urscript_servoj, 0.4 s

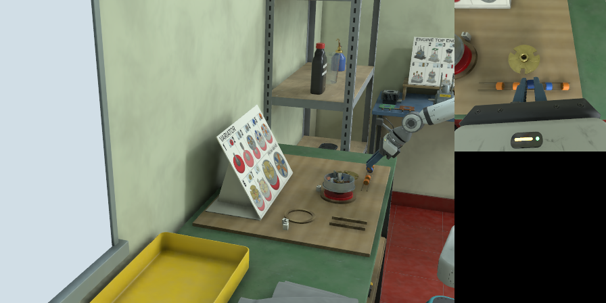R joints -4 -15 133 9 25 -18, 474 44 68, 60 11 -79, 25 -97 6, 14. Torso joints 239. Base. Camera -25 1949 799, 48 -81 -34, -86 -51 0
servoj([-0.0719, -0.2548, 2.3154, 0.1533, 0.4298, -0.3138])
rq_move(222)
set_torso([0.239])
set_base([0.000, 0.000, 0.0000])

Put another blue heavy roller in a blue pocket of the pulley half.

servoj([-0.1873, -0.1992, 2.1572, -0.0139, 0.6515, -0.3557])
rq_move(231)
